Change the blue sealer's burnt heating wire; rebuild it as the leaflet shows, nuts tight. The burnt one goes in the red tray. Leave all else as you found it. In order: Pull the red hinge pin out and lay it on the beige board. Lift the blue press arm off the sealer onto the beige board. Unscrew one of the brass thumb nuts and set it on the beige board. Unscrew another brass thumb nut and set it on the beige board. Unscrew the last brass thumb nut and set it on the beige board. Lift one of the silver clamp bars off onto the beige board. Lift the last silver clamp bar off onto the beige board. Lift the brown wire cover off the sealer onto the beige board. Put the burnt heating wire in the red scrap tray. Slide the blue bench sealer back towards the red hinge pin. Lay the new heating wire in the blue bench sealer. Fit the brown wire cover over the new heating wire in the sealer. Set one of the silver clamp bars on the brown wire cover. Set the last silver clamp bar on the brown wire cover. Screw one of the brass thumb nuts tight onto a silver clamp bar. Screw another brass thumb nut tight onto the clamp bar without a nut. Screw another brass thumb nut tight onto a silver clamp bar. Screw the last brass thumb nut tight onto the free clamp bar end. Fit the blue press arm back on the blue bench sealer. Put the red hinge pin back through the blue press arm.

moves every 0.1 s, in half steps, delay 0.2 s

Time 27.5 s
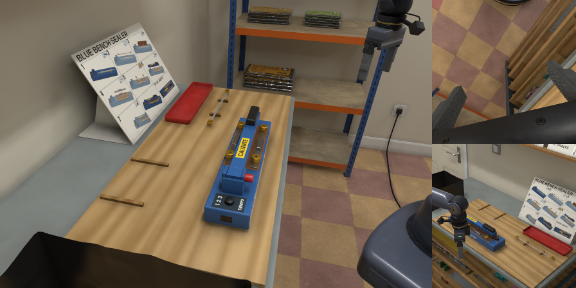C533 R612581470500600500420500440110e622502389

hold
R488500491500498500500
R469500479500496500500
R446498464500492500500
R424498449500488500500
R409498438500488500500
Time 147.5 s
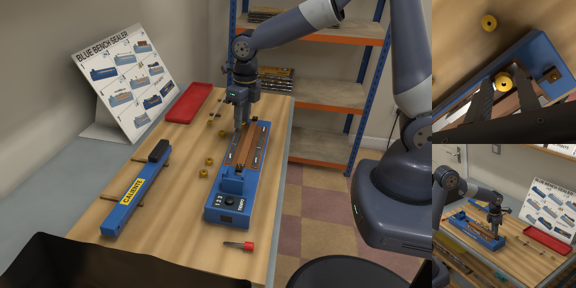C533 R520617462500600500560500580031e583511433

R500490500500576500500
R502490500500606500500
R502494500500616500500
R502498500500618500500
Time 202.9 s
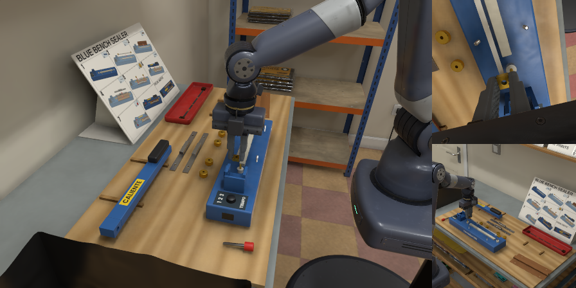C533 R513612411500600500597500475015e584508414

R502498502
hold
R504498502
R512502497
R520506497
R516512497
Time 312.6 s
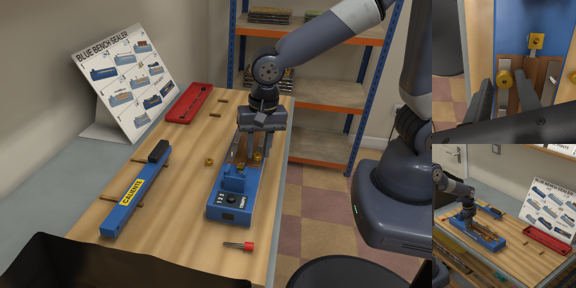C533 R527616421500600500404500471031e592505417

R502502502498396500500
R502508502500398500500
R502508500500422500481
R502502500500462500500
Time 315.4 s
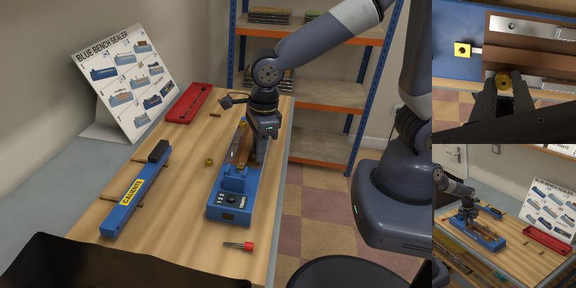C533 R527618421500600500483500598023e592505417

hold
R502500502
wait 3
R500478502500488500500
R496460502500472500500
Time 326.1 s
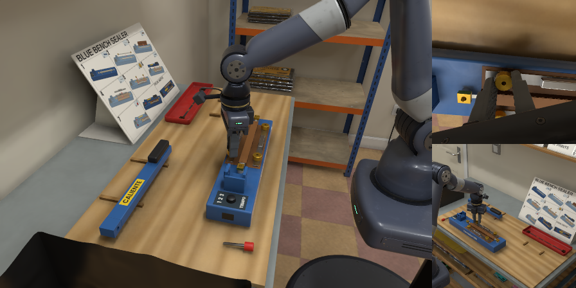C533 R511617425500600500486500599030e580510419

R500498502500492500500
R502492502500450500500
R502488500500406500500
R502492500500386500500
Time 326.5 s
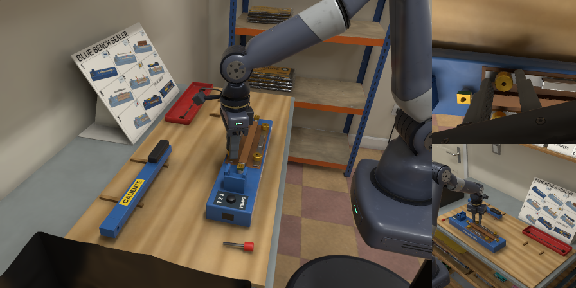C533 R511617425500600500478500598031e580510419

R502496500500384500500
R502498502498382500500
R502498502498384500500
R500500502500382500500
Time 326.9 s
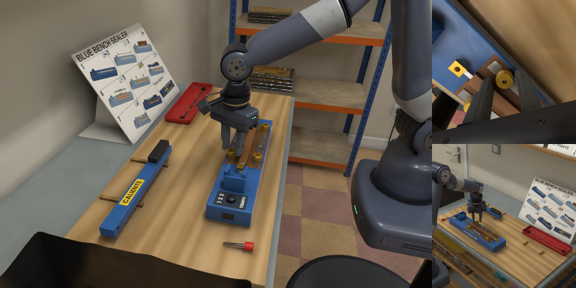C533 R511616425500600500412500548031e581510419

R500500500500382500500
R502498500500382500500
R502498500500382500500
R502500500500382500500
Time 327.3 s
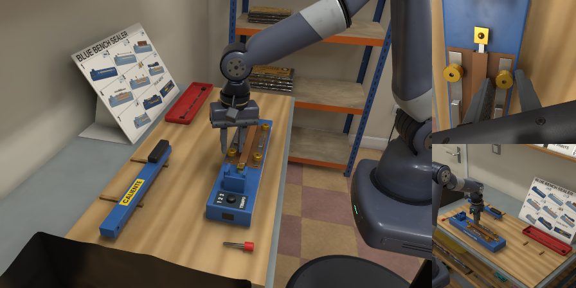C533 R511616425500600500413500452031e581510419

R502500502498384500500
R502498502498382500500
R502498502500382500500
R502498500500382500500
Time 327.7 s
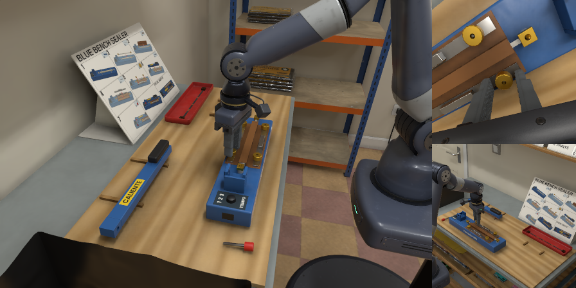C533 R511616425500600500472500404031e581510419

R502500500500382500500
R500500502500384500500
R502498502500384500500
R502498500500380500500
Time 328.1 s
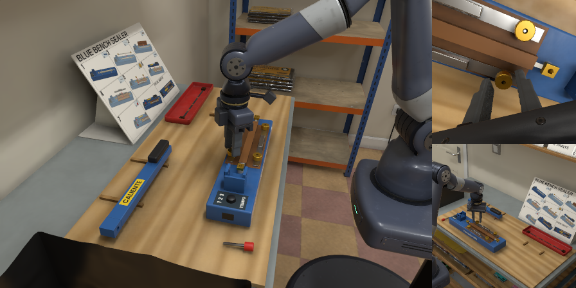C533 R511616425500600500566500425031e580510419

R502500500500382502500
R500500500498384500500
R502498502498382500500
R502498502500382500500
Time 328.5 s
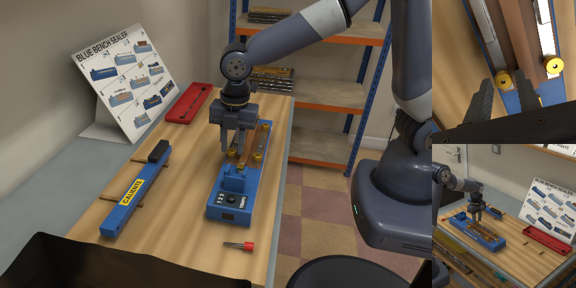C533 R511616425500600500600500494031e580510419

R502500502500382502500
R500504500500382500500
R502506500500390500481
R502506500500432500500
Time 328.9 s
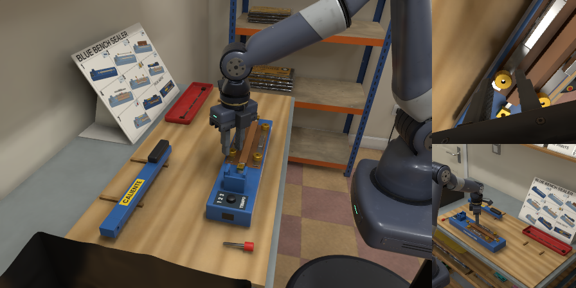C533 R511616425500600500566500575031e580510419

R502502502500476500500
hold
R502500502500508500500
R502500502500550500500
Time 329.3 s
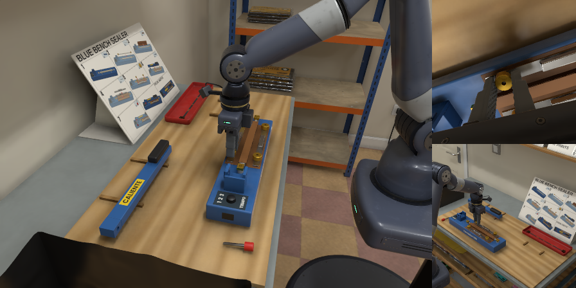C533 R511617425500600500531500595021e580510419

R502500502500594500500
R502500502500614500500
R502500502500618500500
R502500502500618500500
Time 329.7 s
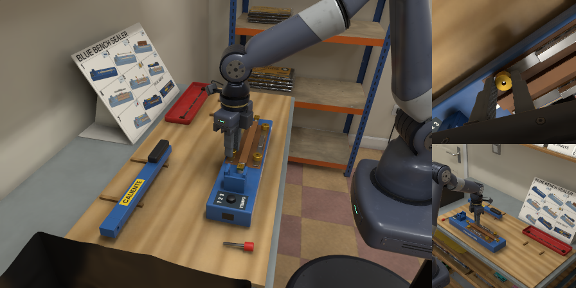C533 R511617425500600500571500570021e580510419

R502500502500618500500
R502500502500618500500
R502500502502618500500
R504500502502618500500
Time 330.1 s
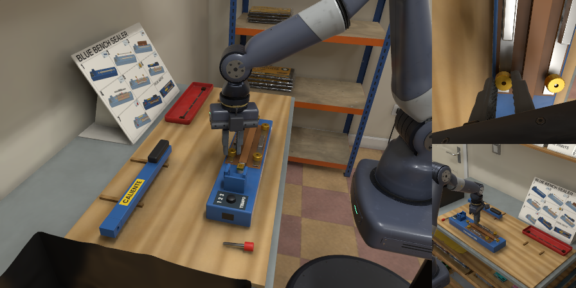C533 R511617425500600500599500489021e580510419

R504500502500618500500
R504500502500620500500
R504500502500618500500
R504500502500616500500
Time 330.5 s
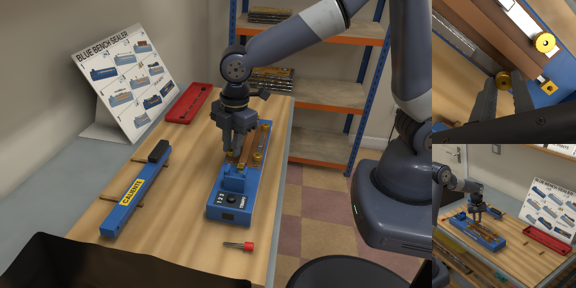C533 R511617425500600500552500415021e580510419

R504500502500618500500
R504500502500618500500
R504500500500616498500
R504500500500618498500
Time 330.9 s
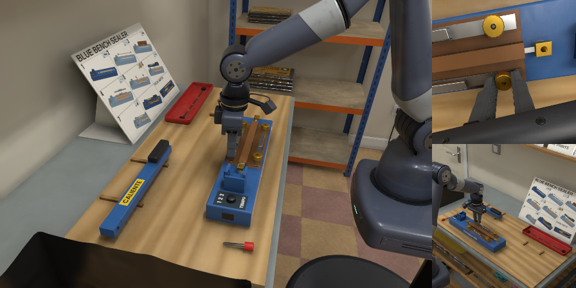C533 R511617425500600500466500406021e580510419

R504500500500618500500
R504500500500618500500
R504500500500618500500
R504500500500618500500
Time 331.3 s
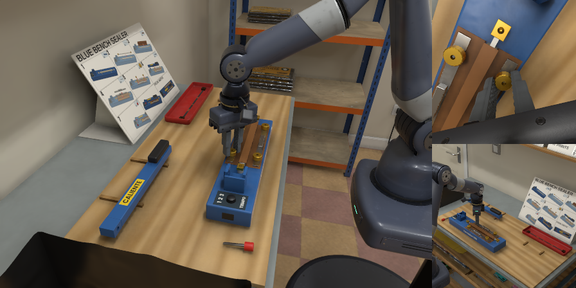C533 R511617425500600500405500468021e580510419

R502500500500618500500
R502500500500618498500
R502500500500616498500
R502500500500618500500
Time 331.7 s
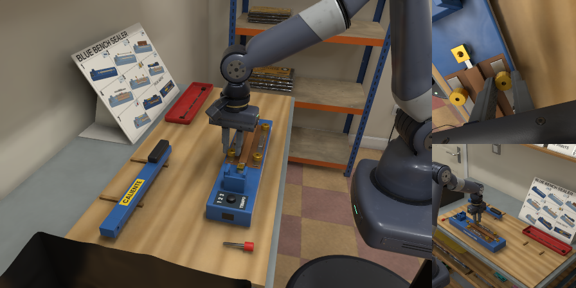C533 R511617425500600500415500553021e580510419

R502500500500612500500
R502500500500570500500
hold
hold
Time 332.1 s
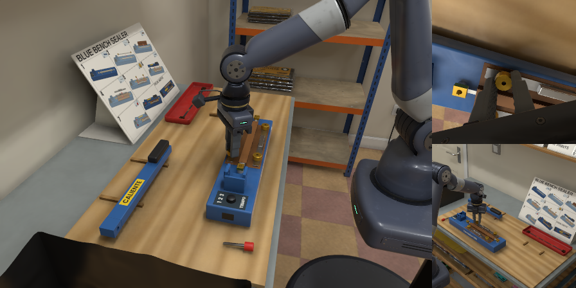C533 R511617425500600500485500599021e580510419

R502500500500500500500
R502500500500500500510
hold
hold
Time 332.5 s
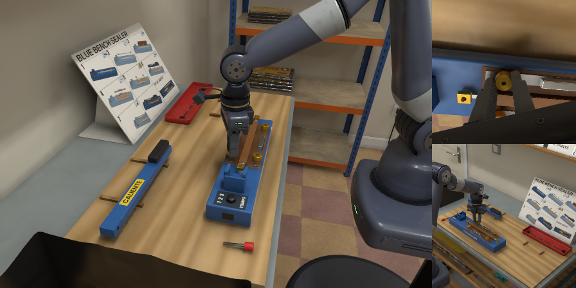C533 R511617425500600500486500599022e580510419

hold
R500498502500492500500
R500494502500450500500
R502490502500406500500
